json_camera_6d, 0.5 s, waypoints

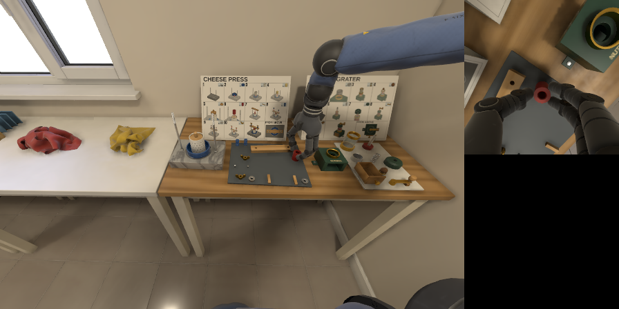R 279 -16 718, 1 73 68, 47 60 -65, 26, tips 0 -26 177, 15 22 179, -15 23 178. Base. Head -6 42. Camera 1349, 0 -74 -68
{"arm": {"position": [0.279, -0.016, 0.718], "rotation": [0.883, -0.323, 0.340, 0.470, 0.599, -0.649], "gripper": 0.026, "thumb": [0.000, -0.026, 0.177], "index": [0.015, 0.022, 0.179], "middle": [-0.015, 0.023, 0.178]}, "base": [0.000, 0.000, 0.000], "head": [-0.106, 0.738]}

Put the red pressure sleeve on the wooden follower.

{"arm": {"position": [0.279, -0.015, 0.718], "rotation": [0.883, -0.323, 0.340, 0.469, 0.599, -0.649], "gripper": 0.007, "thumb": [0.000, -0.018, 0.174], "index": [0.015, 0.015, 0.177], "middle": [-0.015, 0.016, 0.176]}, "base": [0.000, 0.000, 0.000], "head": [-0.105, 0.737]}
